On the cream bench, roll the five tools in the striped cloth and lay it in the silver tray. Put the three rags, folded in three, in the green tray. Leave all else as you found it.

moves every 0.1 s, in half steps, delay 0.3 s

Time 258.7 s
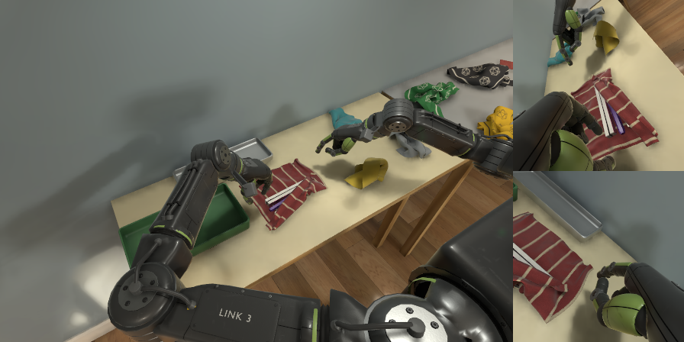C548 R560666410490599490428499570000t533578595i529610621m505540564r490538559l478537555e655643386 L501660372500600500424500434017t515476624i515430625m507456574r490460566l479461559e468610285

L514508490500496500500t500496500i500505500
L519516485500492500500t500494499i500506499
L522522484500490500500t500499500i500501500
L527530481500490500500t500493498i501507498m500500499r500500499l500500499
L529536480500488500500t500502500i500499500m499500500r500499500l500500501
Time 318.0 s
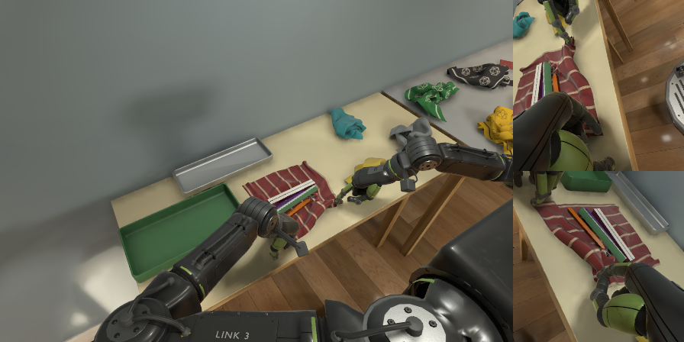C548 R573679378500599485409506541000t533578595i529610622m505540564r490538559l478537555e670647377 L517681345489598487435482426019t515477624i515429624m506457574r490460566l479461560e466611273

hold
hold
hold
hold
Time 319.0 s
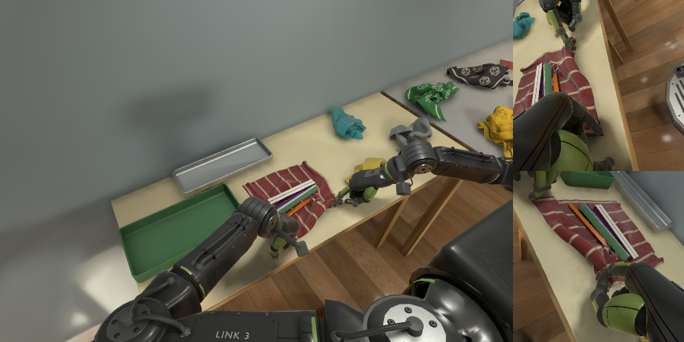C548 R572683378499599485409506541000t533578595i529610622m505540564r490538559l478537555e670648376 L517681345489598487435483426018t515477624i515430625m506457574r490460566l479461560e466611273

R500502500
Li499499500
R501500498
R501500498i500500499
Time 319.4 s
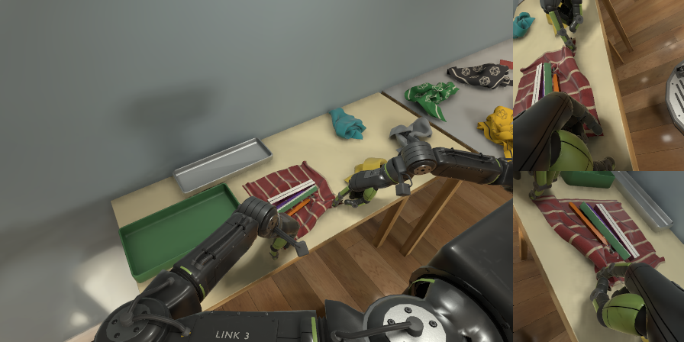C548 R572684378499599485409506541000t533578595i529610622m505540564r490538559l478537555e670648376 L517681345489598487435483426018t515477624i515430625m506457574r490460566l479461560e466611273

R501500498
hold
Li500499500
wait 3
R501500498i499500501
R501502498
Li500499501
hold
hold
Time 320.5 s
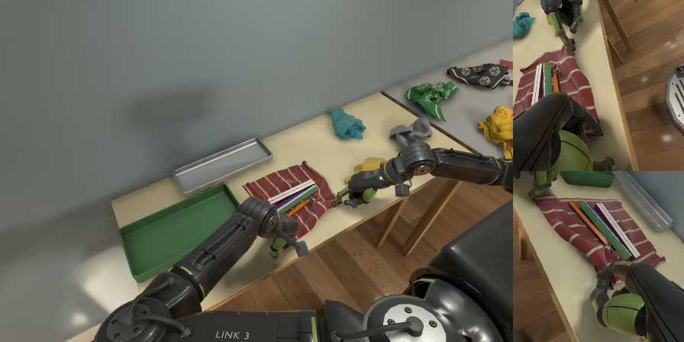C548 R572684378499599485409506541000t533578595i529610621m505540564r490538559l478537555e670649375 L517681345489598487435482426019t515477624i515430625m506457574r490460566l479461560e466611273

hold
Ri500499500 Li500499500
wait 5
Li500499500
R503502497i500498501
R506500494
R511500491
R514502490
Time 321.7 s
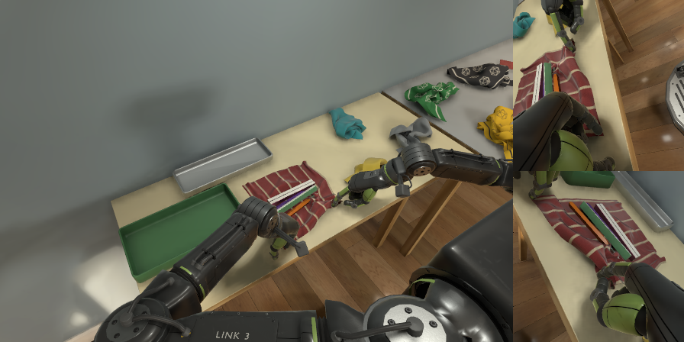C548 R572684378499599485409505541000t533578595i529611621m505540564r490538559l478537555e670649375 L517681345489598487435483426018t515477624i515430626m506457574r490460566l479461560e466611273

R517502486
R519502485i500497501
R519502485
R520502483i499496501
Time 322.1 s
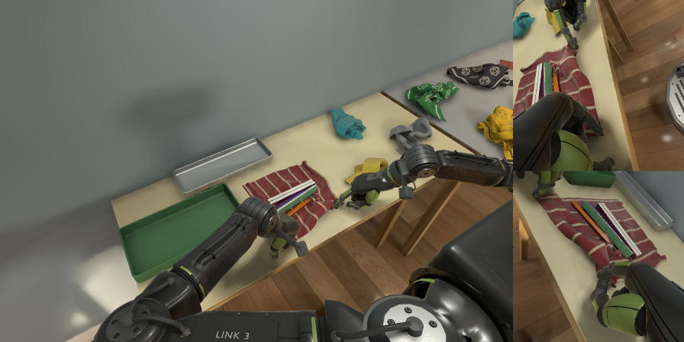C548 R574684377499599485409505541000t533578595i529611621m505540564r490538559l478537555e672648374 L517681345489598487435483426019t515477624i515430625m506457574r490460566l479461560e466611273

R520502483
R519502485i499496501
R517502486i499496501
R514502488
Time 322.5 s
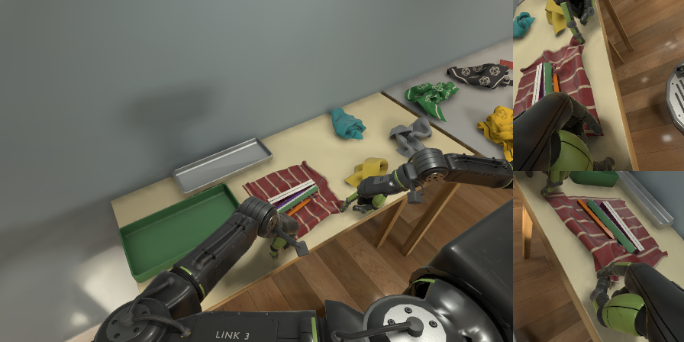C548 R578684373498599485409505541000t533578595i529611621m505540564r490538559l478537555e676647373 L517681345489598487435483426019t515477624i515430625m506457574r490460566l479461560e466611273

R511500491
R510502495501500496500i499496502
Li499499499
hold
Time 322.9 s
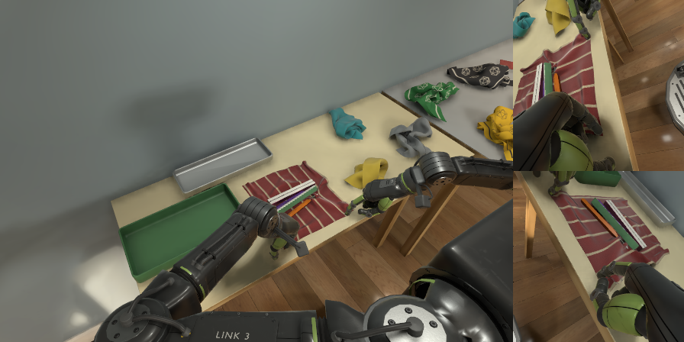C548 R580684371498599485409505541000t533578595i529610621m505540564r490538559l478537555e679646371 L517681345489598487435483426019t515477624i515429625m506457574r490460566l479461560e466611273

R503502499
Ri498495502
Ri498494502 Li500500501
Li500501501
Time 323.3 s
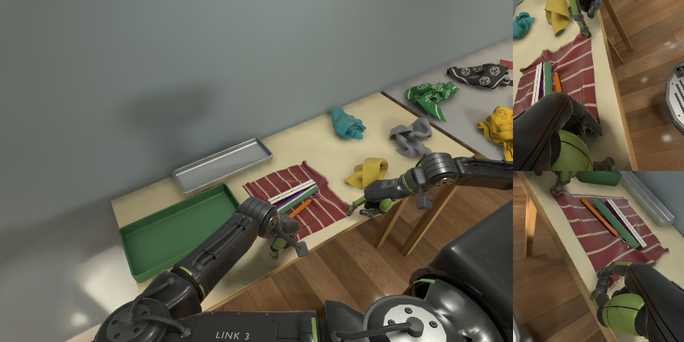C548 R581684370499599486409505541000t533578595i529611621m505540564r490538559l478537555e680646371 L517681345489598487435482426019t515477624i515429625m506457574r490460566l479461560e466611273

hold
hold
R503502499499500497500
R503500499i499494502 L500498500
R502498501 L501490498
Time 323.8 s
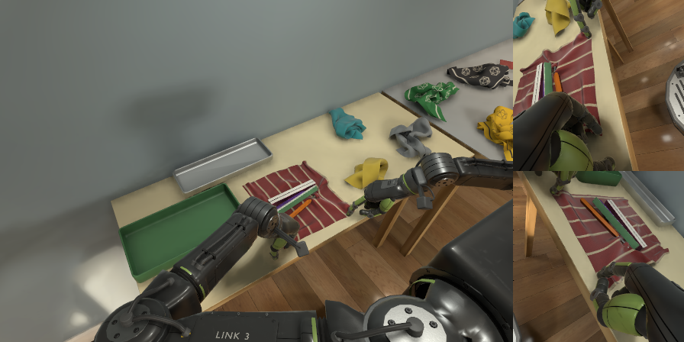C548 R581684370499599486409505541000t533578595i529610621m505540564r490538559l478537555e680646371 L517681345489598487435483426019t515477624i515429625m506457574r490460566l479461560e466611273

R502492501 L501480498
R502486501i499496502 L500474500
R499480502 L500474500
R497478503i501504499 L503478499
R496480505i501505498 L502484501500498500500
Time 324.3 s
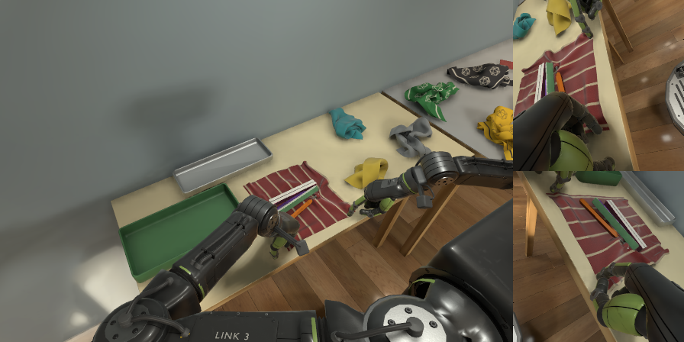C548 R581684370500599485409506541000t533578595i528606622m505540564r490538559l478537555e680645372 L517679345489598487435482426019t515477624i515429626m506457574r490460566l479461560e466610273

R498484506498498499500 L499486502502496501500
R496488505 L501486503502494501500
R496490505500498500500 L503486505503494499500
R496490507502498501500 L503488505503494499500
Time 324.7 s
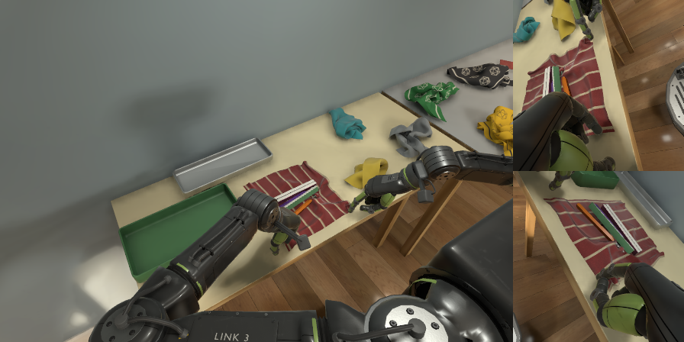C548 R581680371500599485409506541000t533578595i529608622m505540564r490538559l478537555e678645373 L517675345489598486436482426019t515477624i515429626m506457574r490460566l479461560e466609272

R498492508502498501500 L503490505503492499500
R498492508502496501500 L502490507503488499500
R497492510504494501500 L503490509503488499500
R494492511504494501500 L503490509503488499500
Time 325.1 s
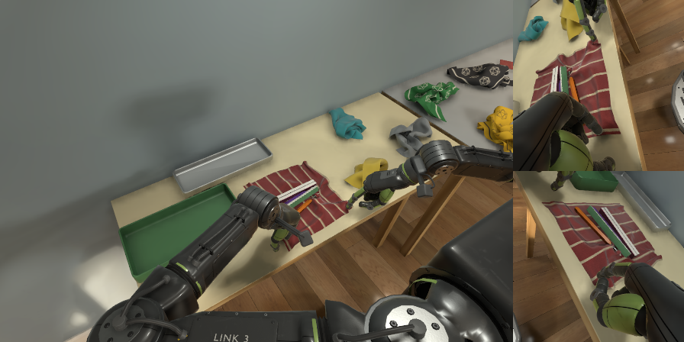C548 R580678373500599485408506540000t533578595i529610621m505540564r490538559l478537555e677644375 L517673346490599488439484423019t515477624i515429626m506457574r490460566l479461560e466608272

R494494511502494501500 L503492509504486499500
R494494511502494501500 L505492512504484499500
R494494511504494499500 L505494512504482499500
R494494511506492500500 L505494512504482499500
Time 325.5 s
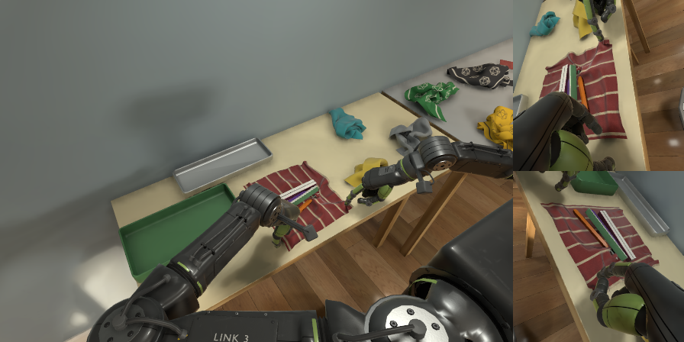C548 R579676375500599487407505536000t533578595i529610621m505540564r490538559l478537555e676643376 L517671348492599489446486417019t515477624i515429626m506457574r490460566l479461560e466608272

R496494513506490502500 L504494514507480498500
R495494515506490502500 L505494516507478498500
R495496515506490502500 L505494516507478498500
R493496515504490499500 L505496516507478498500
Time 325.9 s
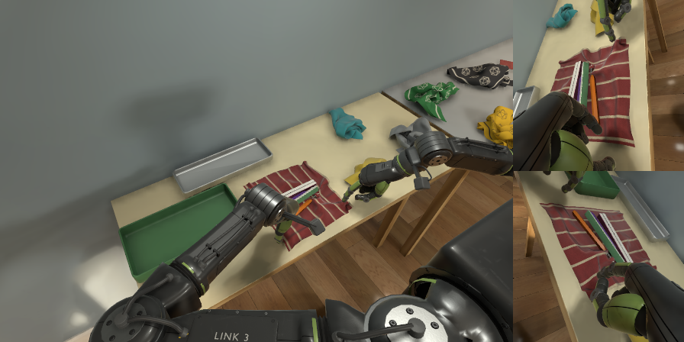C548 R577676378501599489405505532000t533578595i529610621m505540564r490538559l478537555e674643378 L518670351494599491456489411019t515477624i515429626m506457574r490460566l479461560e466609273

R493496517506490500500 L505496518507476498500
R493496515506490502500 L505496518507476498500e503506516
R496498513506490502500 L506498514505478497500
R496498511506492500500 L505498512504482499500
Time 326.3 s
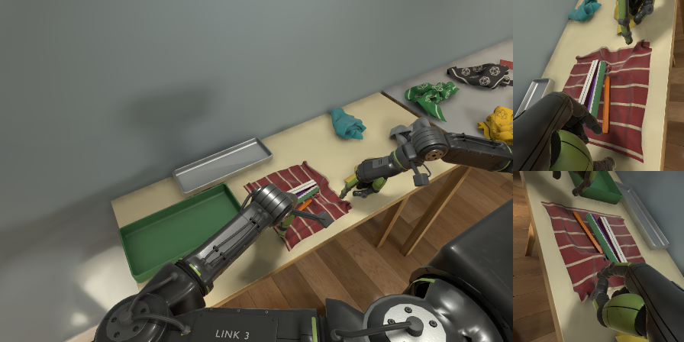C548 R576675382501600494403503524000t533578595i529610621m505540564r490538559l478537555e673642380 L519669355497600495473495404019t515477624i515429626m506457574r490460566l479461560e466611275

R498498508504494499500 L503498509504488499500
R499498504 L503498505503492499500
hold
L501498498
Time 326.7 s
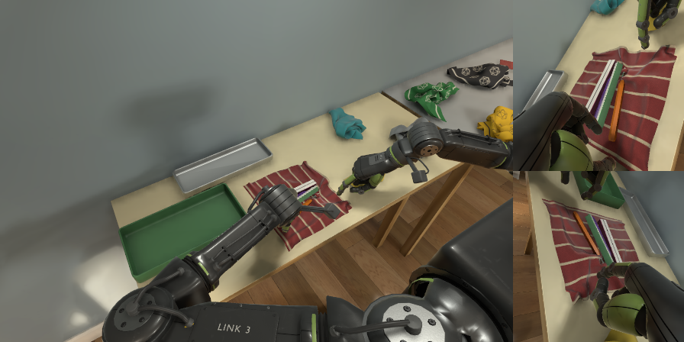C548 R574675386501600499401501517000t533578595i529610621m505540564r490538559l478537555e672641381 L520669359499600499489499401019t515477624i515429626m506457574r490460566l479461560e467613278

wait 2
Lt500501500i500499500
Lt500507502i500491502
Lt500520502i500480501
Lt500529500i500474500
Lt500527497i500475496
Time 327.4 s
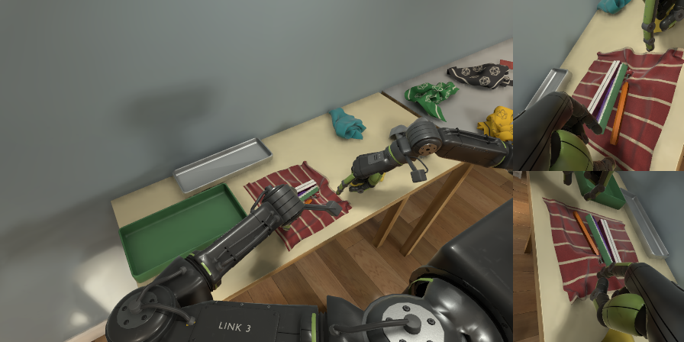C548 R574675387501600499401501516000t533578595i529610621m505540564r490538559l478537555e672641381 L520669360500600500493500400019t515477624i515429626m506457574r490460566l479461560e467614278

hold
hold
hold
hold
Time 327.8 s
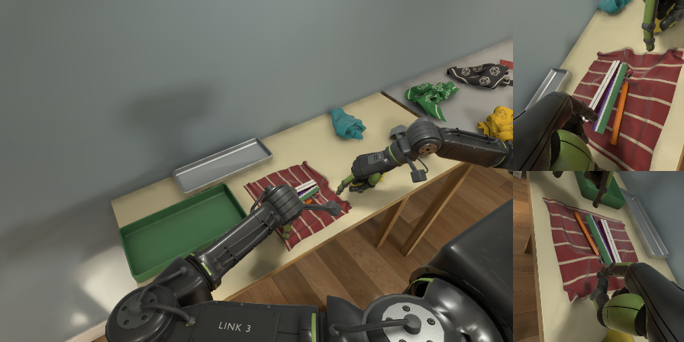C548 R574675386501600499401501516000t533578595i529610621m505540564r490538559l478537555e672641381 L520669360500600500493500400055t515501626i515405626m506457574r490460566l479461560e467614278

hold
R499498502499496502500 L502498501500496500500t500489501i500512502
R496498505499494502500 L503498503500494500500t500484500i500519497
R494498511500492500500 L505498506501490503500t500485497i500517495
R494498513500488500500 L504498508501486503500t500489492i501515484
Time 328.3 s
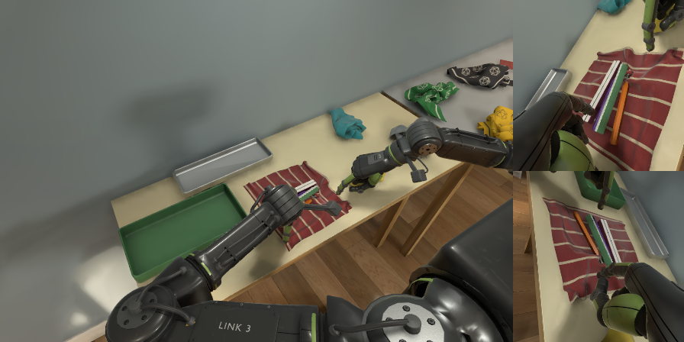C548 R574675386501600499401501516000t533578595i529610621m505540564r490538559l478537555e672641381 L520669360500600500493500400071t515512623i515394623m506457574r490460566l479461560e467614278

R493498515502484501500 L508498509500482500500t501488484i501511486
R493498517502484501500 L507498511500480500500t501490486i502510490
R491498516499484502500 L509498511500480500500t501489490i501510497
R491498516499484502500 L509498511500478500500t501489497i501511500
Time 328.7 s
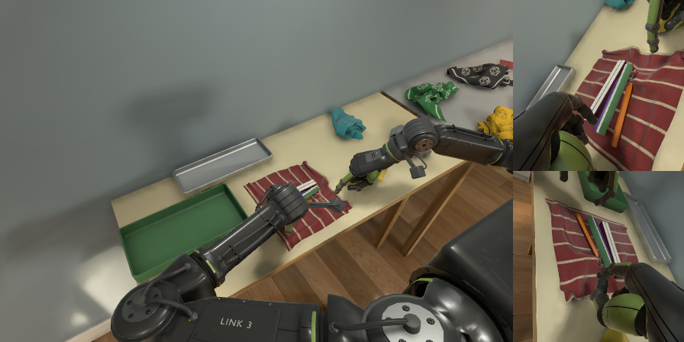C548 R573675389501600499400501509000t533578595i529610621m505540564r490538559l478537555e671640382 L521669362499600500500500400042t515494621i515417617m506457574r490460566l479461560e468615281

R491500514499486502500 L509500511500478500500t501489499i500505500
R492498512499488502500 L507500513499478502500t501491500i501504500
R492500512502488501500 L507500513501478503500t499503499i500502499
R494500511502488501500 L509498511502478501500t500504500i500502500
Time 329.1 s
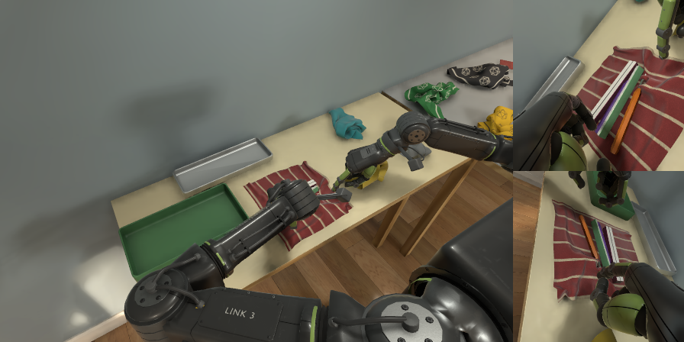C548 R571675393500600500400500497000t533578595i529610621m505540564r490538559l478537555e668639384 L522669364500600500516500401021t517480607i517431608m506457574r490460566l479461560e470618287

R495500509500490500500 L509498511500478500500t500501500e513504533
R495500509500492500500 L507500511500480500500
R496502507500494500500 L507500513500480500500t500495500
R496502507500494500500 L507500513500478500500t500499499i500502499
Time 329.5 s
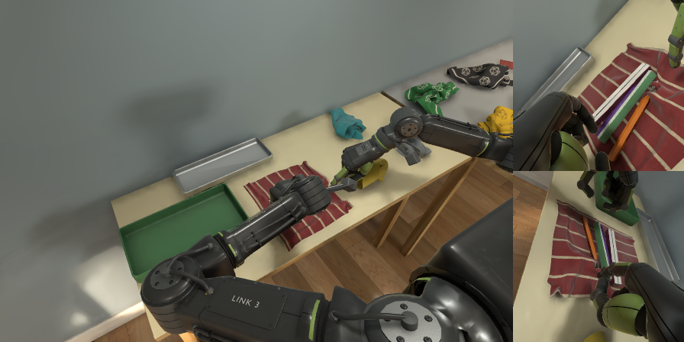C548 R569676396500600500401500487000t533578595i529610621m505540564r490538559l478537555e665639386 L524669367500600500533500406015t516476606i517435607m506457574r490460566l479461560e473621294

R496502505 L507500513499478502500t501497499i501504499m500500499r500500499l500500499
R496504505500498500500 L509502511499478502500t500500499i500501500m500500501r500501500l500499500
R497508503 L509506511502478501500t500497499i500502499m500500499r500500499l500500499
R497512501 L507512511502480501500t500499501i499498501m500500501r500500501l500500501
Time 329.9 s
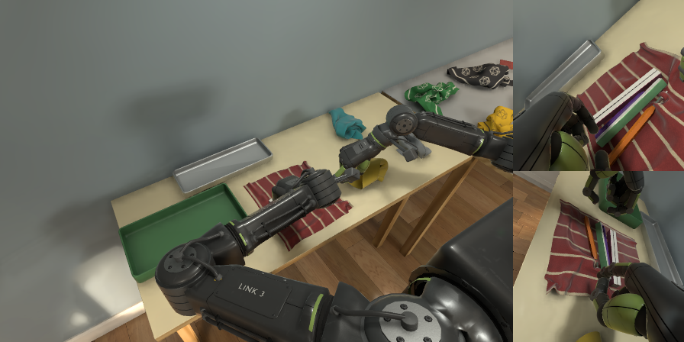C548 R568676398500600500402500482000t533578595i529610621m505540564r490538559l478537555e663639386 L525669370500600500548500412012t517473606i517435608m506457574r490460566l479461560e477622300

R498518499 L505522510500482500500
R498520499 L504528508500484500500
R498518499 L503526505500488500500
R499512497 L503518503500492500500
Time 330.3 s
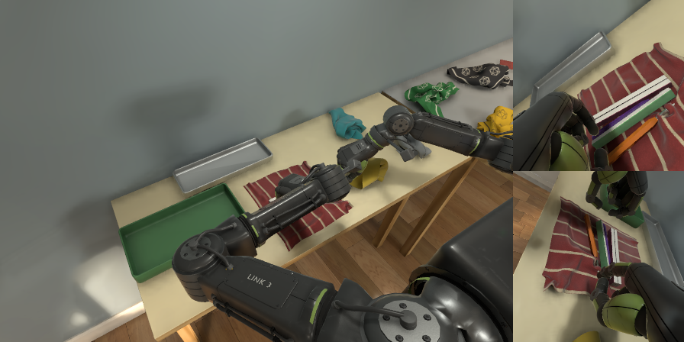C548 R567678399500600500402500481000t533578595i529610621m505540564r490538559l478537555e662640386 L527671373500600500561500421008t517470606i518437607m506457573r490460565l479461559e481626306

L502508501
R501500496
hold
hold
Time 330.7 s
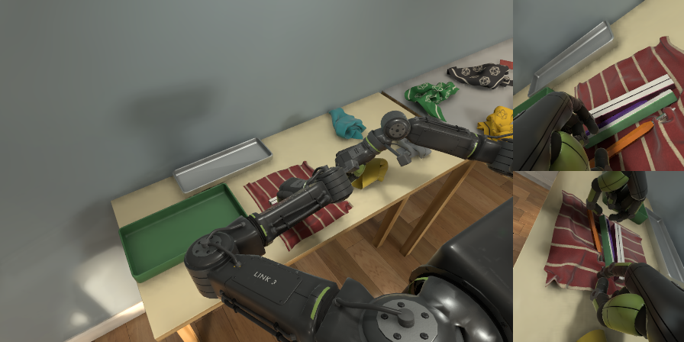C548 R567682399500600500402500481000t533578595i529610621m505540564r490538559l478537555e662641385 L527676375500600500568500427009t517471607i517435608m506457574r490460566l478461560e485630309

hold
hold
L499498497
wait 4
R498500499
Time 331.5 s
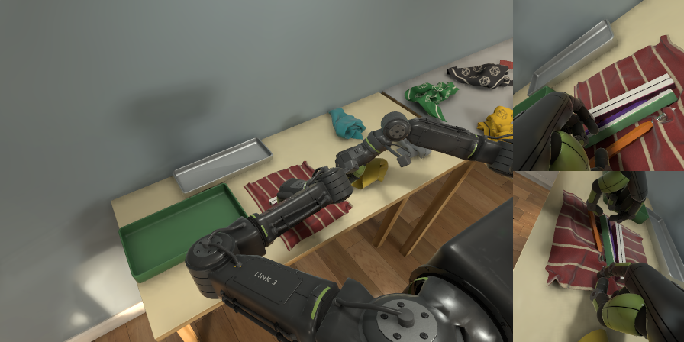C548 R567683399500600500402500481000t533578595i529610621m505540564r490538559l478537555e662642385 L527677375500600500569500427009t517471607i517435608m506457574r490460566l478461560e485630309

R498502499
R499502497
R499502496
R499502497
R499502497
R501502498
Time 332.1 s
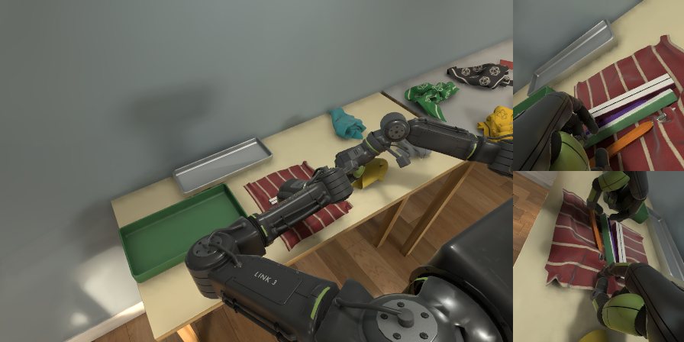C548 R567684399500600500402500481000t533578595i529610621m505540564r490538559l478537555e662642385 L527677375500600500569500427009t517471607i517435608m506457574r490460566l478461560e485630309

R501502498
hold
R499500497
hold
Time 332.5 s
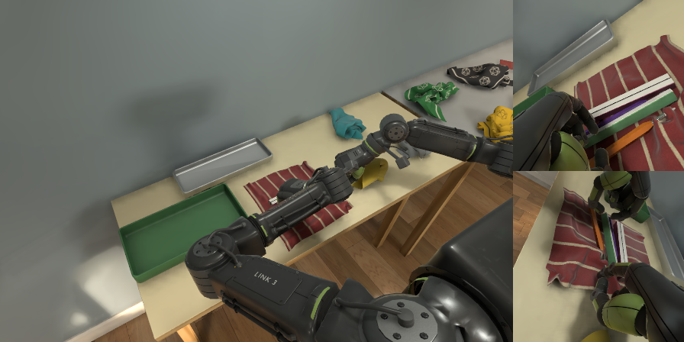C548 R567685399500600500402500481000t533578595i529610621m505540564r490538559l478537555e662642385 L527677375500600500569500427009t517471607i517435608m506457574r490460566l478461560e485630309

hold
hold
hold
R501500498
hold
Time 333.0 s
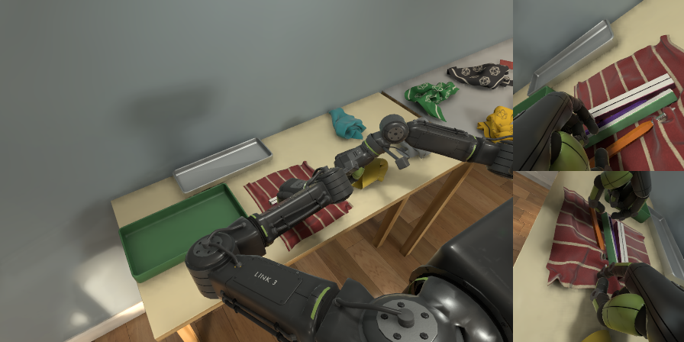C548 R567685399500600500402500481000t533578595i529610621m505540564r490538559l478537555e662642385 L527677375500600500569500427009t517471607i517435608m506457574r490460566l478461560e485630309

R501500498
hold
R499502497
hold
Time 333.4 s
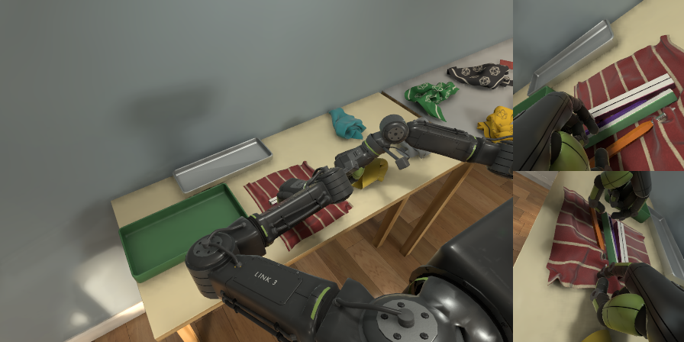C548 R567685399500600500402500481000t533578595i529610621m505540564r490538559l478537555e662642385 L527677375500600500569500427009t517471607i517435608m506457574r490460566l478461560e485630309

hold
hold
hold
hold
